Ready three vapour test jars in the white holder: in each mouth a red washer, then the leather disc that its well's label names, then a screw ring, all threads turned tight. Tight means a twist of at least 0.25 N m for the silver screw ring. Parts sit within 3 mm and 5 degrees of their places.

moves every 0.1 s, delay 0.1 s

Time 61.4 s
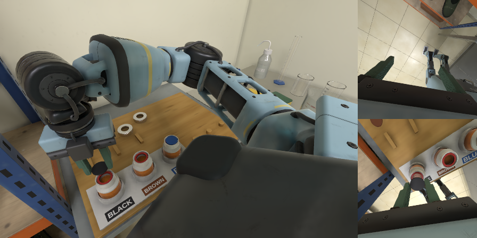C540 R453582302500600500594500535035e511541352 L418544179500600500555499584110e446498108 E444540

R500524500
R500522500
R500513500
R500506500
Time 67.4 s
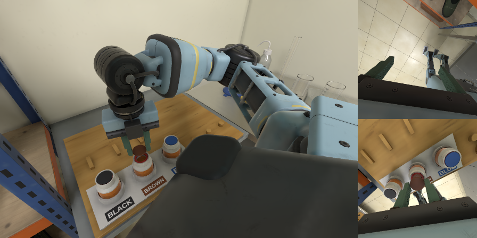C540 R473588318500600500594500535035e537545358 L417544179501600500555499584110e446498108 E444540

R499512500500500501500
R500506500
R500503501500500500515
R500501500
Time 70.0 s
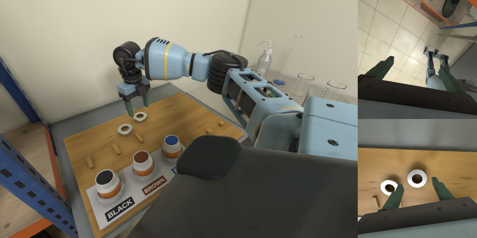C540 R457599380500600500559500581070e531549358 L418544179500600500555499584110e447498108 E444540

R500502501
R499510501
R499519500
R500522500
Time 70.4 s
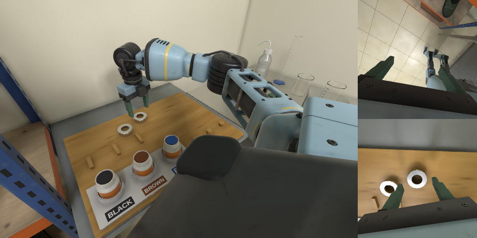C540 R457602380500600500559500581070e531551358 L418544179500600500555499584110e447498108 E444540

R500519500
R500512500
R500506500
hold
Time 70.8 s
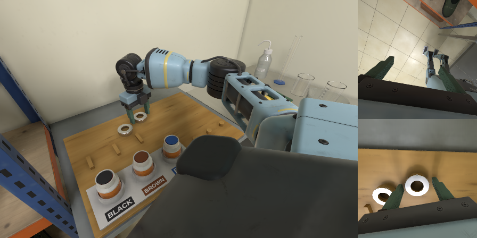C540 R457609380500600500559500581070e531553357 L418544179501600500555499584110e447498108 E444540

hold
R500500500500500500474
hold
hold
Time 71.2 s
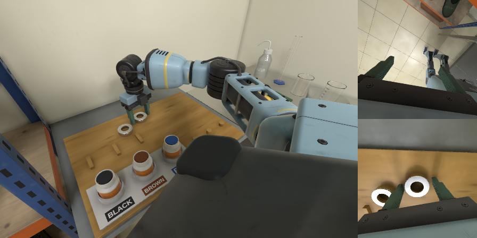C540 R457609380500600500559500581054e531553357 L418544179500600500555499584110e447498108 E444540

hold
hold
hold
R501489498500499500500
R504479494500498501500
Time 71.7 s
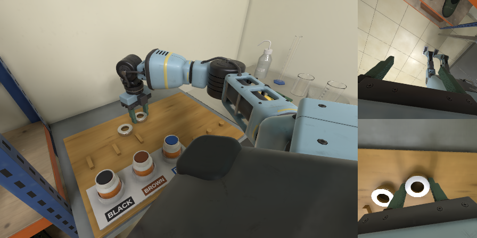C540 R457608380500600500559500581054e531553357 L418544179501600500555499584110e447498108 E444540

R512474483500493502500
R522474471499488501500
R528475464498485502500
R530477461498484502500
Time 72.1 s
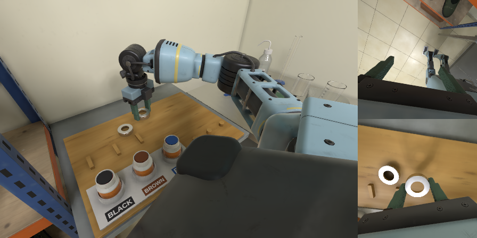C540 R465597369497600499545502589054e543549358 L418544179501600500555499584110e447498108 E444540

R530479460498484502500e538491497
R530479460499485502500
R531479459499485502500
R531483459498484502500
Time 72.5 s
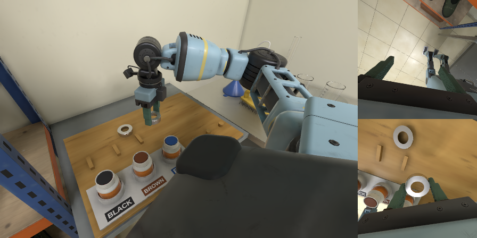C540 R479588353494600498524504597054e558547357 L417545179501600500555499584110e446498108 E444540

R531485459498484503500
R530489461499486502500
R523492469500490501500
R516495478499494501500
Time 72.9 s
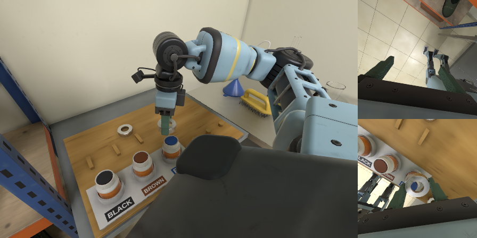C540 R491583337492600496504504600054e569546354 L417544179501600500555499584110e446498108 E444540

R509498489499497501500
hold
R500500499
hold
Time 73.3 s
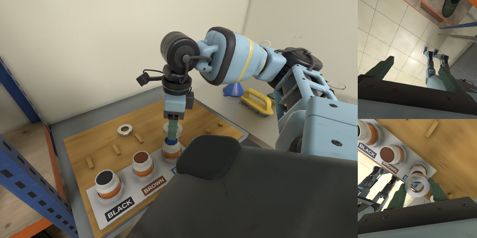C540 R493583334491599495501505600054e572546353 L417544179501600500555499584110e446498108 E444540

R499502500
R498511500
R498520500
R499519500
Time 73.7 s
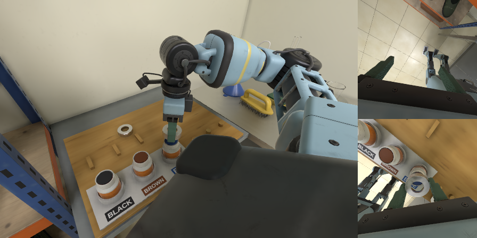C540 R493587334491599495501505600054e572546353 L417544179500600500555499584110e446498108 E444540

R499512500
R499506499
R499503499
R499501499
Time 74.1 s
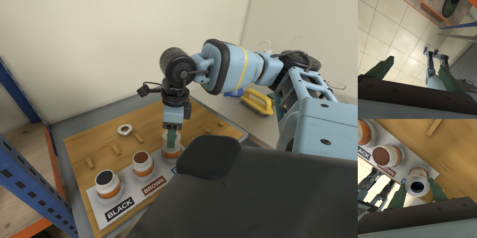C540 R492591334491599495501505600054e572547353 L417544179500600500555499584110e446498108 E444540

R499501499500500499500
R499501499501500498500
R499501500502500497500
R499501500502500496500
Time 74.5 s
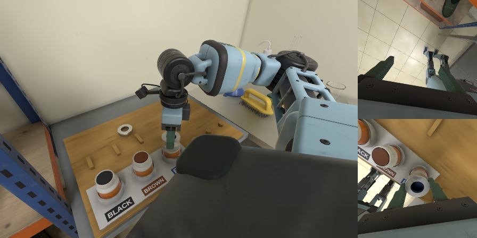C540 R492592333493600496501504600054e570547354 L417544179500600500555499584110e446498108 E444540

R500501500503500495500
R500501500503500496500
R500500500502500497500
hold
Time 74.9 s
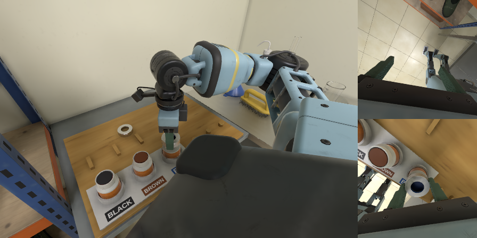C540 R492592333499600500502500600054e566548355 L417544179501600500555499584110e446498108 E444540

hold
R500500500500500500512
hold
hold
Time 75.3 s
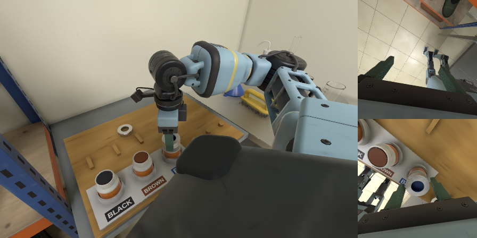C540 R492592333500600500502500600066e565548355 L417544179500600500555499584110e446498108 E444540

hold
R501501500
R501502500
R501503500
R501503501
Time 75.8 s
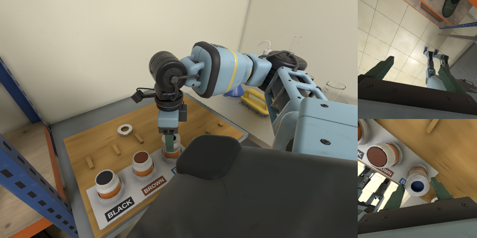C540 R492593333500600500502500600066e566548355 L417544179501600500555499584110e446498108 E444540

hold
hold
R500500500500500500478
hold
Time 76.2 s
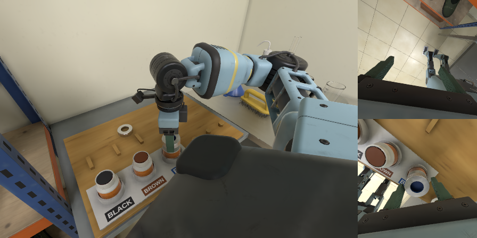C540 R492593334500600500502500600059e566548355 L417544179500600500555499584110e446498108 E444540

hold
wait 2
R500502500
R500504500500503500500
R500504500500522500500
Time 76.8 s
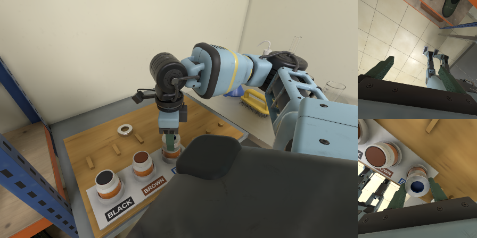C540 R492593334500600501503499600054e566548355 L417545179500600500555499584110e446498108 E444540

R500504500499542500500e502498500
R500504500499551500500e502497500
R500504500500553500500
R500505500500554500500
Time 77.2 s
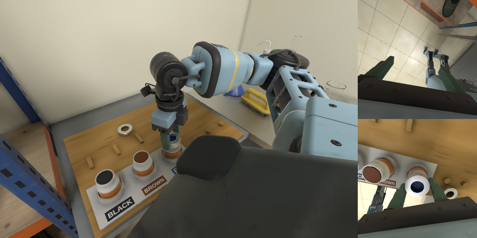C540 R493592333500600500558500581054e567546355 L418544179501600500555499584110e447498108 E444540

R500504501500554500500
R501504501500554500500
R501504501500554500500
R501505501500553499500
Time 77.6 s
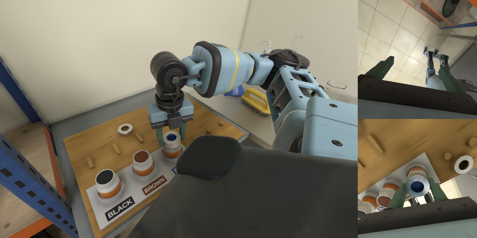C540 R493592333499600500599501516054e567547355 L418544179501600500555499584110e447498108 E444540

R501505501500554499500e501498500
R501505501501554499500
R501505501500554499500
R501505501500554499500
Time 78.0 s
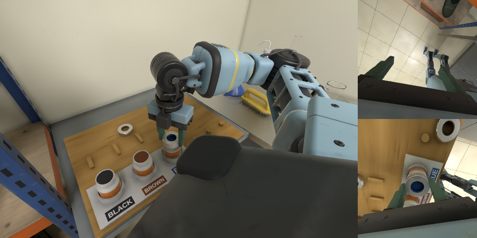C540 R492593334500600500581500441054e567547355 L418544179500600500555499584110e446498108 E444540

R501504500500554499500
R501505500500553499500
R502505500500553499500
R502505500500554499500e502498500
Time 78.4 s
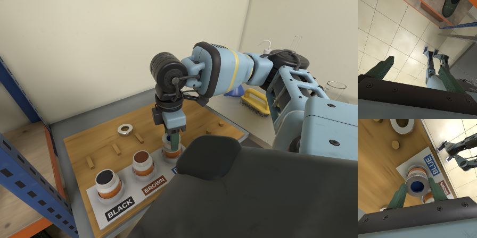C540 R492593334499600500515500401054e567547355 L418544179501600500555499584110e446498108 E444540

R501505500500554499500
R501505500500553499500
R501505500500553499500
R501505500500554499500
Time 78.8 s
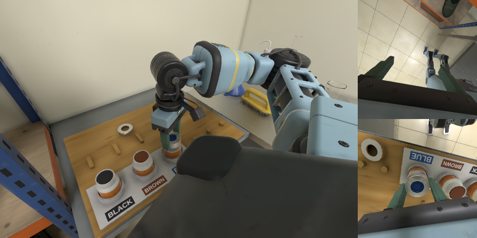C540 R492593334499600500440500420054e567546355 L418544179501600500555499584110e447498108 E444540

R501505500500554499500
R501505500500553499500
R501504500500554499500e500498500
R501504500500554499500
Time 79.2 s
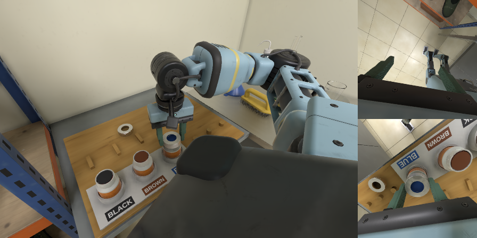C540 R492593334499600500401499486054e567546355 L418544179500600500555499584110e447497108 E444540

R501503500500554499500
R501502499500554499500
R501502499500550499512
R501501500500532499500
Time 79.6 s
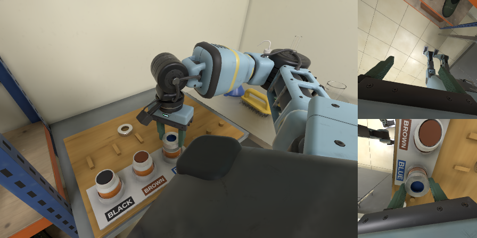C540 R493593333499600500426499567054e567547355 L418544179501600500555499584110e447498108 E444540

hold
hold
R499500499499497500500
R499500500499477500500
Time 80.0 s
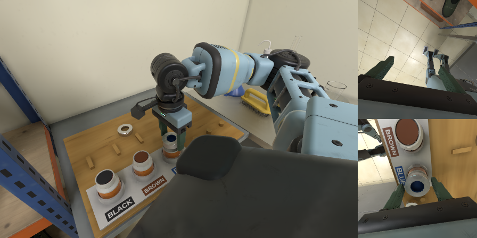C540 R493593333500600500432500574066e567547355 L418544179500600500555499584110e447498108 E444540

R500500500500456500500
R500500500500447500500e499497500
R500500500500445500500
R500500500500445500500
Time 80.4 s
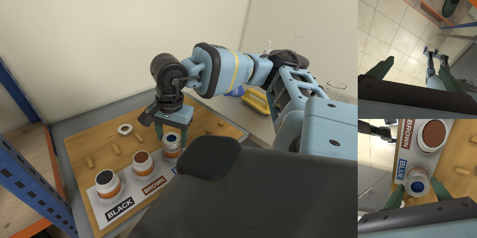C540 R492593334500600500402500520066e566547355 L417544179500600500555499584110e446498108 E444540

R501501500499444500500
R500500500499444500500
R500500500500444501500
R500500500500445501500
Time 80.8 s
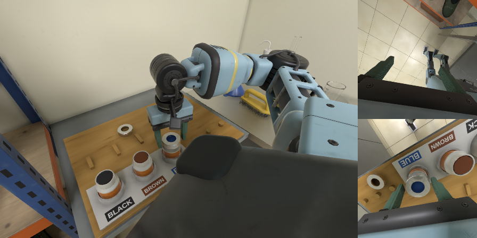C540 R492594333500600500419500441066e566547355 L417544179501600500555499584110e446498108 E444540

R500500500500444500500e499498500
R500500500500444500500
R500500500499445500500
R500500500499444500500
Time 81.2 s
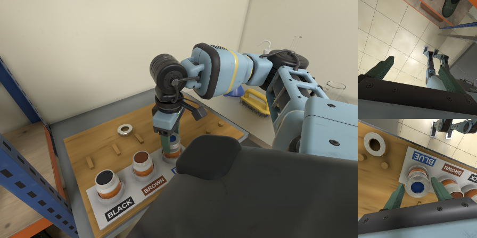C540 R492594334500600500489500401066e567547355 L417544179500600500555499584110e446498108 E444540

R500500500500444500500
R500500500500445500500
R500500500499445500500e500497500
R500500500499444500500
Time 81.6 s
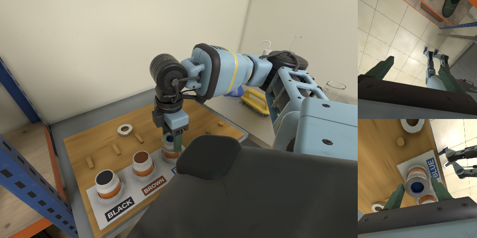C540 R492594333500600500573500432066e566547355 L417544179501600500555499584110e446498108 E444540

R500500501500444501500
R500500500500444500500
R500500500499445500500
R500500500499445500500
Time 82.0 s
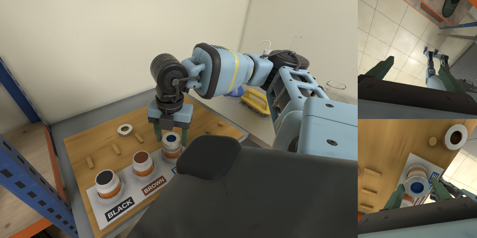C540 R492593333500600500600500508066e566548355 L417544179500600500555499584110e446498108 E444540

R500500500500444500500
R500500500500444500500e499498500
R500500500500445500500
R500500500500445500500
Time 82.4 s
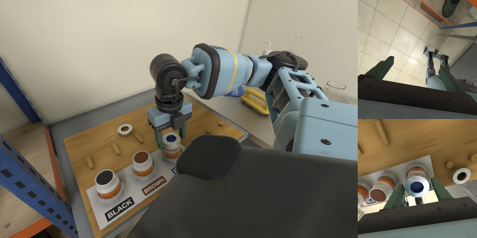C540 R492594334500600500569500572066e566548355 L417545179500600500555499584110e446498108 E444540

R500501500499447500500
R500500500499460500500
R500500500500476500500
R500500500500490500500
